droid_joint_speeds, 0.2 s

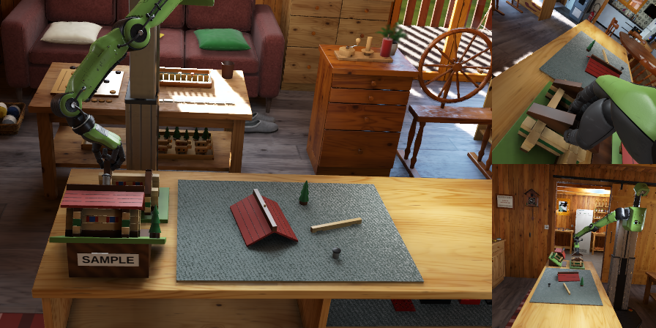R joints -56 41 12 81 42, -181 -557 142, -1 5 -100, 100 1 -1, 14, tips 15 32 124, 24 60 125, 6 61 125, -10 43 56. Torso joints 905. Base. Camera 12 -2124 1036, 12 87 -49, 99 -9 8

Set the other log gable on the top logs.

[0.00, -0.04, 0.18, -0.40, -0.04, 1.00, 0.000, 0.000, 0.000, 0.000, 0.000, 0.000, 0.000, 0.000, 0.000, 0.000, 0.000, 0.000, 0.000, 0.000, 0.000, 0.00]
